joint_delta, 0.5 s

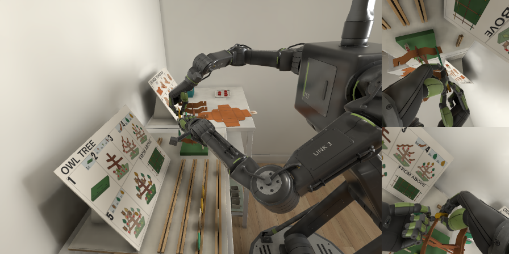R joints 90 49 -87 107 -123 74 -115, 551 -199 204, 3 2 -100, 100 -5 3, 0, tips 16 38 123, 23 53 125, 7 51 125, -10 43 56, -22 42 51. L joints 53 13 -67 85 79 -22 167, 543 -175 208, 43 -81 40, 4 46 88, 0, tips 33 -78 95, 29 -111 121, 5 -40 64, -10 -37 58, -22 -37 55. Torso joints 445. Base. Camera 451 655 554, 6 -89 -44, -100 -3 -7

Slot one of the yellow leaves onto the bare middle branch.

R488508493517474479497500t501512496i499495498m498494497r500500500l500500500 L501502501506491498511500t500499500i499502502m500500500r500500501l500500500 B500500500
